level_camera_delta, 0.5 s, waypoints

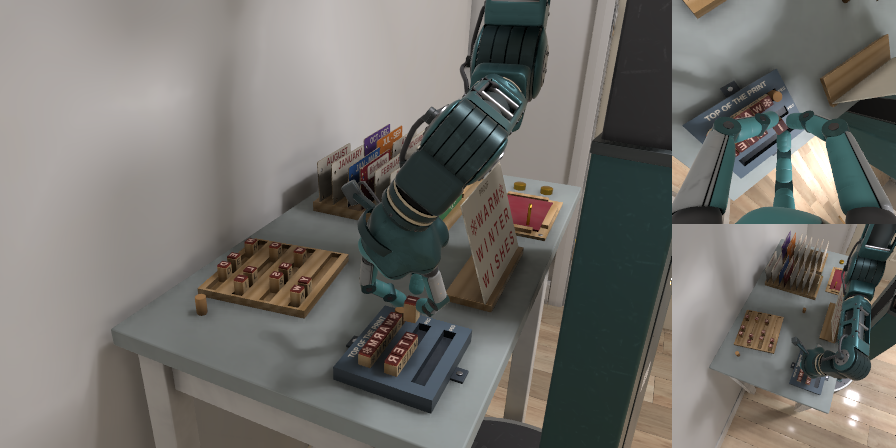R 90 393 628, 18 90 39, 98 -21 3, 14, tips 0 -17 152, 11 6 151, -15 9 152. Base. Camera 472, -1 43 90, 100 1 0

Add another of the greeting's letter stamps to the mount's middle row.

R503504490499505499486t500502499i501500500m502498499 B500500500
